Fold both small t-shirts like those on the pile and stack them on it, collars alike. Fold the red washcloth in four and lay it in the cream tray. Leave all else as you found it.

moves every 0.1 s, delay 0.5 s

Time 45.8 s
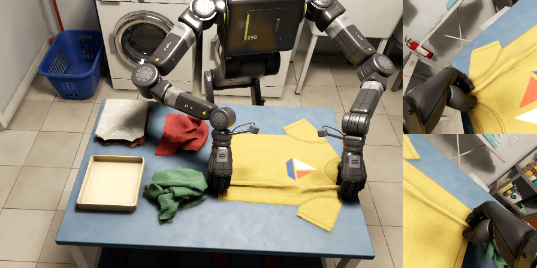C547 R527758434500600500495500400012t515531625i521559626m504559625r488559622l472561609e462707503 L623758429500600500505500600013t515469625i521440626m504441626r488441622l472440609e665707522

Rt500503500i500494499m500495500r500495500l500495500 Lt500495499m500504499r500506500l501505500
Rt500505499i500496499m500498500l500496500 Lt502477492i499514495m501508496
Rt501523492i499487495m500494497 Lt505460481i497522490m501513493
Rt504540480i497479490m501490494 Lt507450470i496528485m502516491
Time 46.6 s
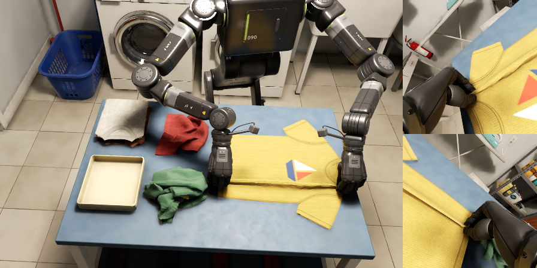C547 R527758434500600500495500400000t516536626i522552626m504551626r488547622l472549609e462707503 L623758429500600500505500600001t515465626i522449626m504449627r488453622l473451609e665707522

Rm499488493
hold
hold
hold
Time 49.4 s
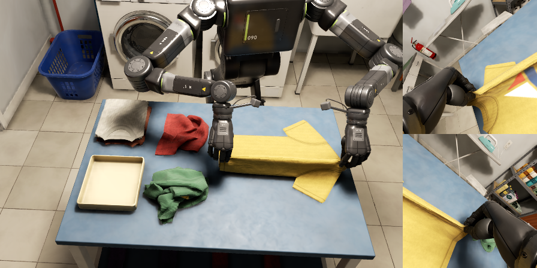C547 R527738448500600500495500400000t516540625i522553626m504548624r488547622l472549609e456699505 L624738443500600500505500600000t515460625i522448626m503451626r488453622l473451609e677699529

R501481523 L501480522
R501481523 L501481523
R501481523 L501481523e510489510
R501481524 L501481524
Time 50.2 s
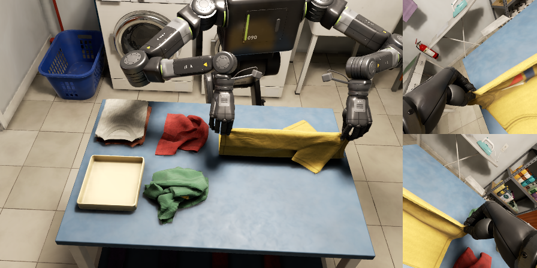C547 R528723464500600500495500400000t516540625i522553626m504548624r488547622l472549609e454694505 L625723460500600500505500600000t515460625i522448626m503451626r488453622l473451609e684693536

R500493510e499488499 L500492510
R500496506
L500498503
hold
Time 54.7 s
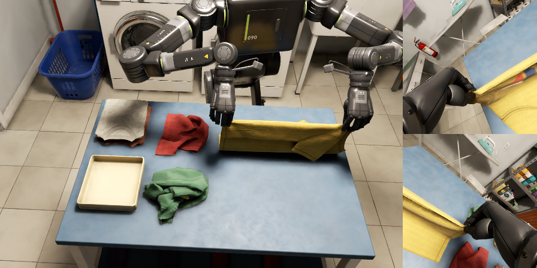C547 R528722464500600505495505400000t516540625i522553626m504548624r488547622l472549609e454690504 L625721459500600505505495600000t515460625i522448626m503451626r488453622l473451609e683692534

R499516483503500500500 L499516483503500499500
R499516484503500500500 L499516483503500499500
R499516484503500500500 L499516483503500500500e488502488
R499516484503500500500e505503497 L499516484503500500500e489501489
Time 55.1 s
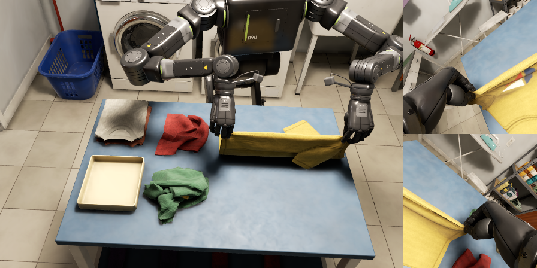C547 R528727457500600508495508400000t516540625i522553626m504548624r488547622l472549609e455693503 L625727453500600508505492600000t515460625i522448626m503451626r488453622l473451609e679694530

R499516483503500500500e506502496 L499516484503500500500
R499516483503500500500 L500516484503500500500
R499517484504500499500 L500517484504500500500
R499517484504500499500 L499517484504500500500
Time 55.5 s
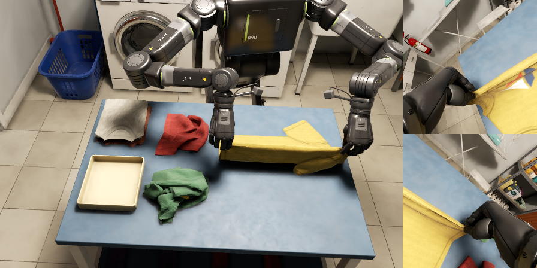C547 R527734450500599513495513401000t516540625i522553626m504548624r488547622l472549609e457695502 L624734445500599513505487599000t515460625i522448626m503451626r488453622l473451609e674696525

R499517484505500500500 L499517483504500499500
R499517484505500500500 L499517484504500499500
R500517485505500500500 L500517484505500499500
R500517485505500500500 L500517485506500500500
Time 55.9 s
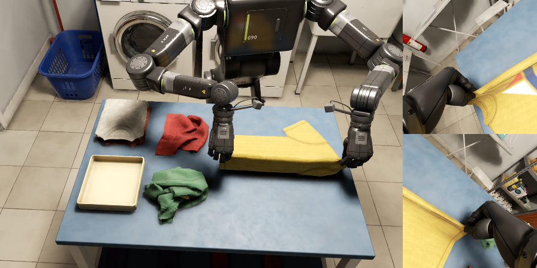C547 R527740444501598517496517402000t516540625i522553626m504548624r488547622l472549609e460696501 L624740439501598518505482598000t514460625i522448626m503451626r488453622l473451609e669697520

R500517485505500500500 L499517485506500500500
R499516487505500500500 L499516487505500500500
R499514490505500500500 L500513490504500499500
R500510493504500500500 L500510493504500500500
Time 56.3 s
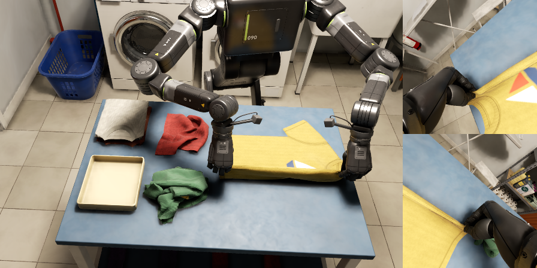C547 R527748437501597525496525403000t516540625i522553626m504548624r488547622l472549609e464699498 L624748432502597525504475597000t515460625i523448626m503450626r488453622l473451609e661698515

R500506495503500500500 L500507495
R500503498 L500503497501500500500
L501500500
R500499501
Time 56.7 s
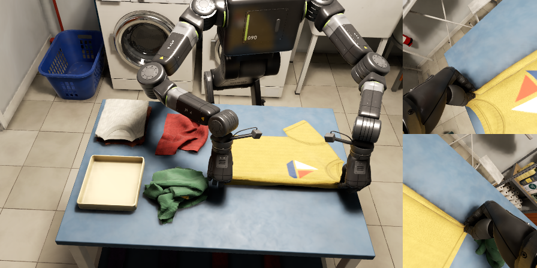C547 R526754432501595532496532405000t516540625i522553626m504548624r488547622l472549609e469701496 L623754428502595532504468595000t515460625i523448626m503450626r488453622l473451609e651698510

hold
hold
hold
R501497500t505542475i497474487m501492495r500502500l499503500 L500497500t506459476i496525487m502512493r500497500l499498501
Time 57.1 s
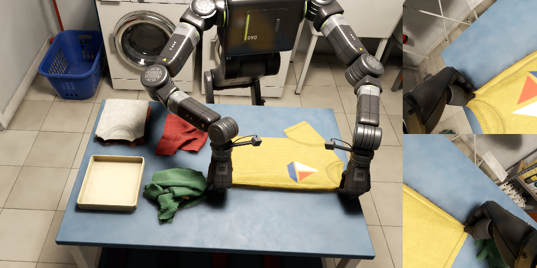C547 R526756431501594534496534406000t516540625i522553626m504548624r488547622l472549609e471701495 L623756426502594534504466594000t515460625i523448626m503450626r488453622l473451609e647698508

R501496500t502519491i499496498m500506500r500508500l498511501 L500496500t503482492i498503498m501497498r499488501l498489502
R500496500t500489499i499515500m499523502r498527502l498522501 Lt501512500i499485500m500477501r499478502l498476501
Rt499476500i499521499m498526501r499529501l500523500 Lt500524500i499478499m499477499r500479500l500475499
Rt499471501i499522498m499522500r501519499 Lt500529501i499478498m500480499l502484498
Rt499483500i500512499m500509499l501509499 Lt500516500i499488499r501491498l502492498
Rt500495500i500503500m500502500r501501499l501505499 Lt500504500i500497500m500497500r500493499
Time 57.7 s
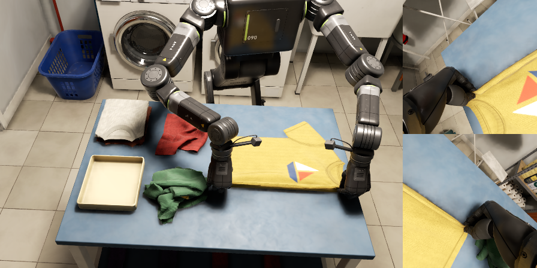C547 R526756431501594534496534406000t516540625i522553627m506549625r488548622l472550609e471701495 L623756426502594534504466594000t515460624i522447626m504449627r488452622l472450610e647697508

Rt500501500 Ll500498500
Ri500499500l501501500 Lm500501500r500498500
hold
hold
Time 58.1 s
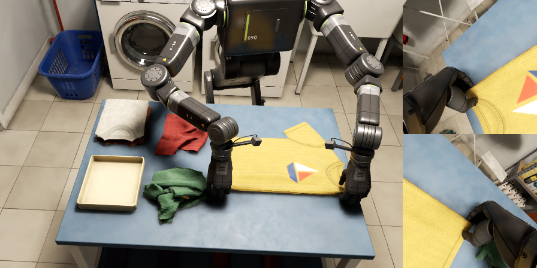C547 R526755430501594534496534406043t515518624i521576625m504576625r487576622l471575610e471701495 L623755426502594534504466594043t515482624i521424625m504425625r487429622l472424609e647697508

hold
hold
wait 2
R501494500499500500500 L500494500
R501488499498500500500 L500488499498500500500
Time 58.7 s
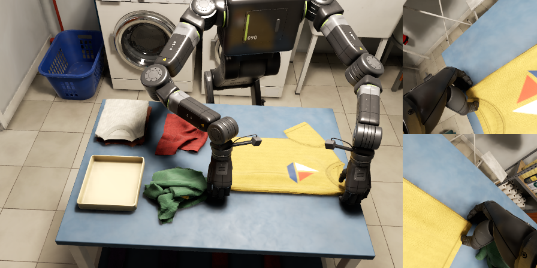C547 R526755431501594534496534406044t515517624i521576625m504576626r488577622l472578609e471701495 L623755426502594534504466594044t515483624i521423626m504424625r487423621l472421609e647697508

R501481498496500500500 L499481498496500500500
R501477501494501500500 L500477501494500500500
R501474511492500500500 L501475511492500501500
R501475523490500500500e479492509 L502475523491500501500
R502481533491500501500e477494512 L503481534492500500500e543503526
R502486538493500501500e480496513 L502487539493500500500e540503527
R502492539495500500500 L502492540494501501500e535503528
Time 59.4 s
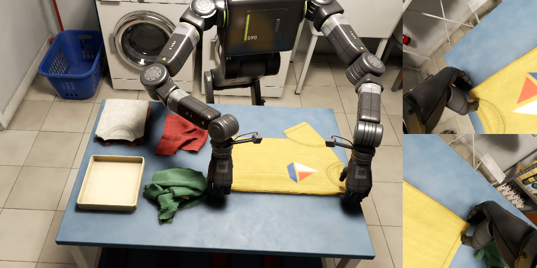C547 R526750430501595530496530405044t515517624i521576625m504576626r488577622l472578609e470699495 L623750425502595530504470595044t515483624i521423626m504424625r487423621l472421609e649696508

R502496539495500500500 L501495539495501501500
R502499539494500500500 L501499539494500501500
R502503540494500500500 L501502539494500500500
R502507539493500500500 L502508540493500500500
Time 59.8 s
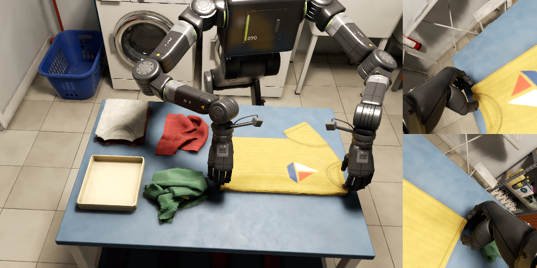C547 R527743438501598519495519402044t515518624i521576625m504576626r488577622l472578609e461697499 L624743433502598520504480598044t515483624i521423626m504424625r487423621l472421609e665697518

R502510538494500501500 L502510538494500501500
R501512532495500501500 L502512533495500501500
R501512527496500500500 L501512526496500501500
R501510519497500500500 L500510519497500500500
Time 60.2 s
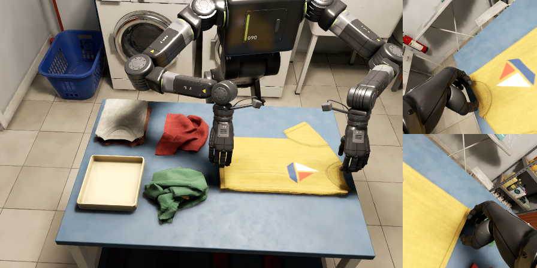C547 R528742453501599511495511401044t515518624i521576625m504576626r488577622l472578609e455698505 L624742448501599511505489599044t515483624i521423626m504424625r487423621l472421609e677699529

R500507514498500500500 L500508514498500500500
R500504507
R500501503 L500501503
hold
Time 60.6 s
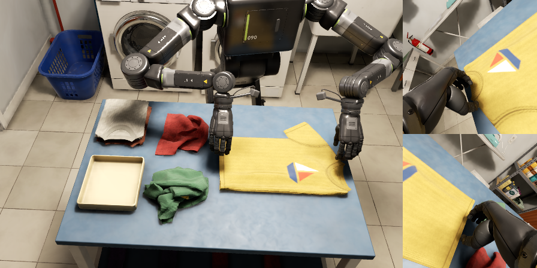C547 R528746466500600503495503400044t515518624i521576625m504576626r488577622l472578609e452701509 L625746461500600503505497600044t515483624i521423626m504424625r487423621l472421609e684702540

hold
hold
hold
R500499500
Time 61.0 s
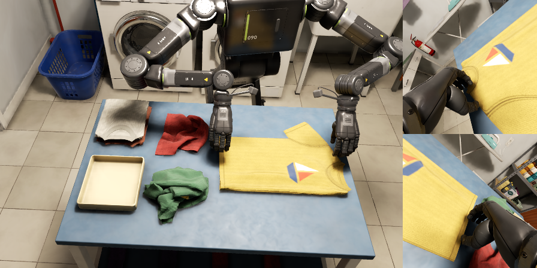C547 R528749470500600500495500400044t515517624i521576625m504576626r488577622l472578609e451703511 L625748466500600500505500600044t515483624i521423626m504424625r487423621l472421609e685703543

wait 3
R500502500 L500501501
R500504500 L500504501
R500507500e500500500 L500508501
R500509501 L500510500
R499513500 L500513500
R499515500 L500514500
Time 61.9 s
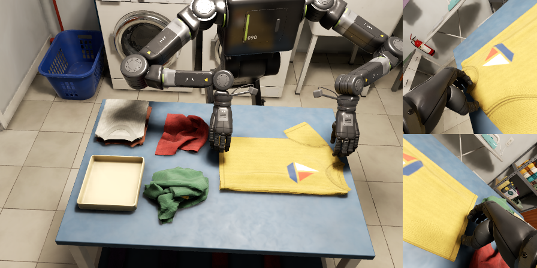C547 R528749470500600500495500400044t515518624i521576625m504576626r488577622l472578609e452703511 L625748466500600500505500600044t515483624i521423626m504424625r487423621l472421609e685703543

R500514500 L500514501e500502501
R500512500 L500512501
R500508500 L501508501
R500506500 L500505501
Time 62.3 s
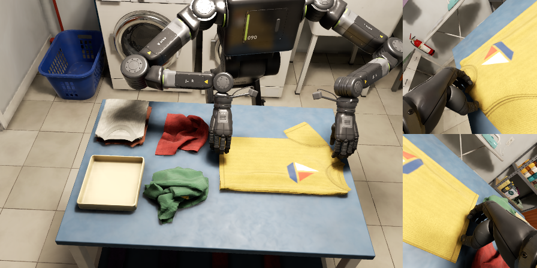C547 R528752470500600500495500400044t515518624i521576625m504576626r488577622l472578609e452703511 L625752466500600500505500600044t515483624i521423626m504424625r487423621l472421609e685705544

L500503501
hold
hold
R500501499t500505500i500495500m500495500r500495500l500495500 L500501499t500495500i500506500m500505500r500505500l500505500
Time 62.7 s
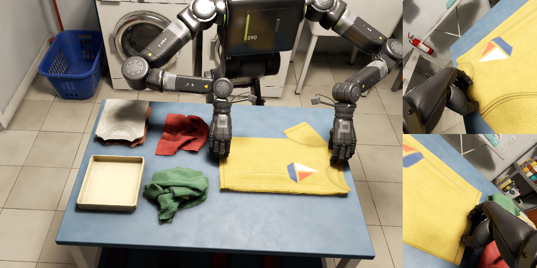C547 R528757469500600500495500400044t515518624i521576625m504576626r488577622l472578609e452706512 L625757465500600500505500600044t515483624i521423626m504424625r487423621l472421609e685706544

R500501498 L500501498
R500501497i500495500m500495500r500494500l500495500 L500501497t500495500i500506500m500505500r500505500l500505500
R500501498t500504500i500495500m500496500r500494500l500495500 L500501498t500495500i500506500m500505500r500505500l500505500
R500501498t500504500i500495500m500496500r500494500l500495500 L500501498i500506500m500505500r500505500l500505500
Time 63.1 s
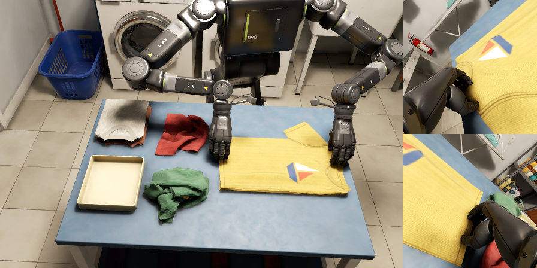C547 R528758469500600500495500400043t515518624i521576625m504576625r488577622l472578609e452706512 L625758465500600500505500600044t515483624i521424626m504424625r487423621l472421609e685706544

R500501497t500504500i500495500m500496500r500494500l500495500 L500501497t500495500i500506500m500505500r500505500l500505500
R500501497t500505500i500495500m500496501r500494500l500495500 L500501497t500495500i500507500m500505500r500505500l500505500
R499501497t500505500i500495500m500496501r500494500l500495500 L500501497t500495500i500507500m500505500r500505500l500505500
R499501497t500505500i500495500m500496500r500494500l500494500 L500501498t500495500i500507500m500505500r500505500l500505500
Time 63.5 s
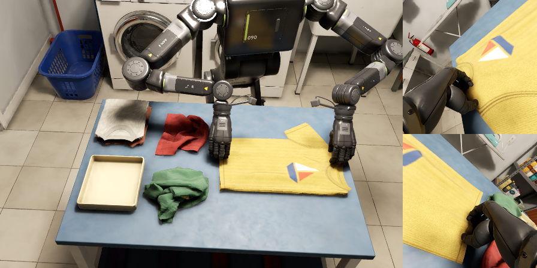C547 R528758468500600500495500400032t515522624i521569625m504569625r488569622l472571609e452706512 L625758464500600500505500600031t515477625i521431626m504431625r487431621l472429609e684706543

R500502497t500505500i500494500m500495500r500494500l500494500 L500501498t499495500i500508499m500505500r500505500l500505500
R500502498t499505500i500494500m500495500r500494500l500494500 L500502498t499494500i500508499m500505500r500505500l500505500
R500501498t500506500i500494500m500496500r500494500l500494500 L500501497t499494499i500507499m500505500r500505500l500505500
R499502498t500506500i500494500m500495500r500494499l501494500 L500501497t500493500i500506500m500505500r500505500l501505500
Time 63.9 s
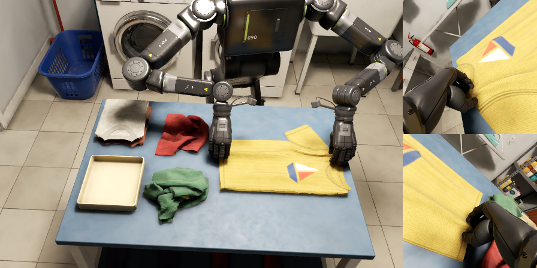C547 R528758467500600500495500400023t515526625i521564626m504565625r488562622l472565609e452706511 L625758463500600500505500600020t516472625i521437626m504437625r487436621l472434609e684707543

R500502497t500506499i500494499m500495500r500494499l501494500 L500501497t500493499i500506499m500505500r500505500l501506500
R500502498t500507499i500493499m500495500r500495500l500494500 L500501497t500493499i500506498m500505500r500505500l500505500
R500502498t500507499i500494499m500495500r500496500l500495500 L500502497t500497499m500505500r500505500l500505500
Ri500495499m500495500 Lt500498499m500506500r500505500l500505500
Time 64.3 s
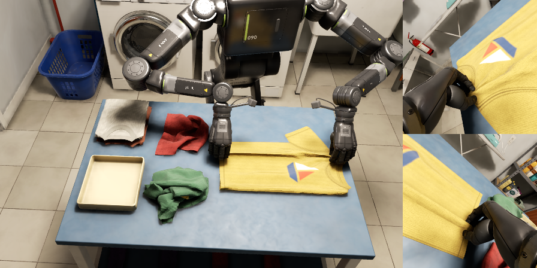C547 R528758466500600500495500400012t515531625i521557626m504559625r488554622l472558609e452706511 L625758462500600500505500600008t515467625i521445626m504443625r487442622l472441609e683707542

Rt500502500i500495499m500495500 Lt500494499i499501500m500501500r500504500
Rt500504499i500498500m500499500 Lt502477492i498508497m501504497r500503500
Rt501522492i499489496m501495497 Lt505460481i498518491m501508494
Rt504539482i498481491m501491495 Lt507452471i498525486m501513492
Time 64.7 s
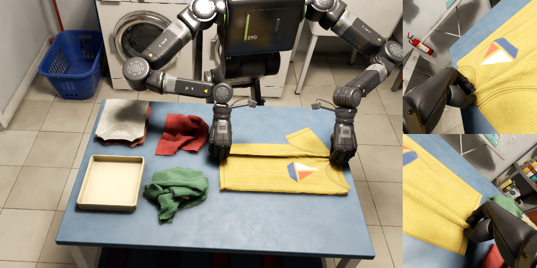C547 R528758465500600500495500400002t515535625i521551626m504553625r488548622l472550610e453706511 L625758461500600500505500600002t515466625i522450625m504448626r487449622l472447609e683707541

Rt506549471i497474486m501487493 Li498525486
Rt506548471
Rm501487492
R499500500i497473485 L500499500
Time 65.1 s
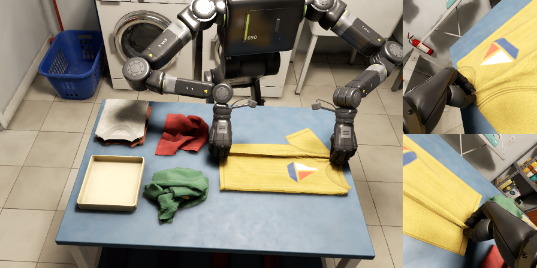C547 R528758464500600500495500400000t516535625i521550625m504550625r488547621l472549610e453706511 L625758461500600500505500600000t514464625i520449625m504449625r487453622l472451609e683707541

R499497500t506547471i497472485m501486493 L500496499
R499492498t506547471 L500491497
R499486497 L500486495
R499481496i496471484m501486492 L500481494
R499477495499500500500e499488495 L500477493499500500500
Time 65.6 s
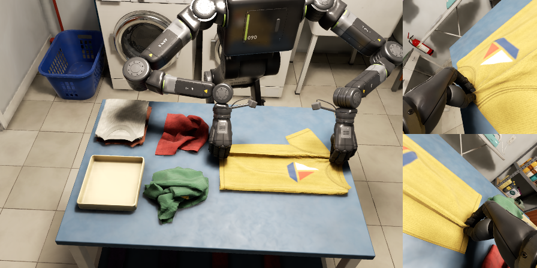C547 R528758464500600500495500400000t516538625i521551626m504550625r488547621l472549610e453706511 L625758461500600500505500600000t515463625i521449626m505449625r487453622l472451609e683707541

R499475493t506547471 L500474492
R499473491498500500500t506547471 L500474491498500500500
R499474490497500500500 L500474490497500500500
R500474489497500500500 L500474490497500500500
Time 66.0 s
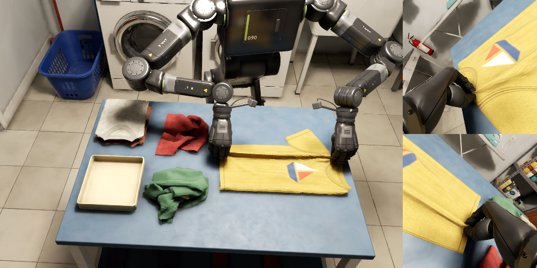C547 R528755463500600500495500400000t516538625i521551626m505550626r488547621l472549610e452704510 L625755459500600500505500600000t515463625i521449626m505449625r487453622l472451609e682705540

R500475488497500501500 L500474489497500500500
R499476488497500501500 L499476488497500500500
R499477486497500500500 L499477486497500500500
R499477485497500500500 L499478485497500500500e496489490
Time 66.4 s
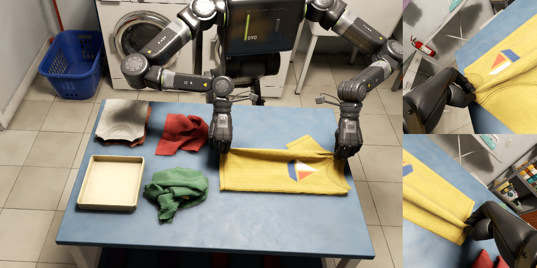C547 R528745460500600499495499400000t517539625i522551626m503548625r488547621l472549610e452700508 L625745456500600499505501600000t515463625i521449626m505449625r487453622l472451609e682702537

R500478484497500500500 L499478484497500500500
R499479483496500500500 L499479483497500500500
R499481482497500500500 L499480482497500500500
R499481481497500500500 L500481481497500500500
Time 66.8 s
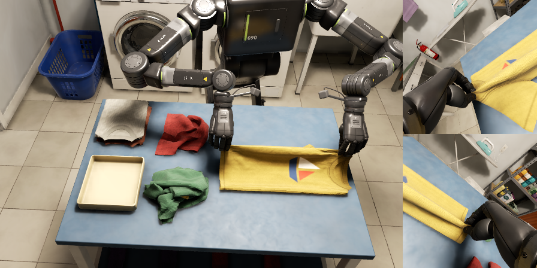C547 R527735454499600494495494400000t517539625i522552626m503548625r488547621l472549610e453697506 L625735450500600494505506600000t515463625i521449626m505449625r487453622l472451609e681699534

R499482480497500500500 L499483480497500500500
R499484479497500500500e504492494 L499484479497500500500
R499485478497500500500 L499485478497500500500
R499486478497500500500 L499486478497500500500
